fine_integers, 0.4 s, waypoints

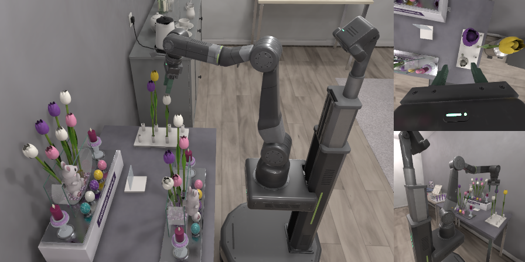R 540 -180 356, 26 7 -96, 26 -97 0, 55. Base. Camera 329 1035 1123, 5 -77 -64, -100 -6 -1
53979,-17971,35559,-30535,-3977,-4116,5533,0,0,0

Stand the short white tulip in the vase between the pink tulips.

54480,-18889,32230,-30804,-4093,-4204,5533,-2,-19,-1
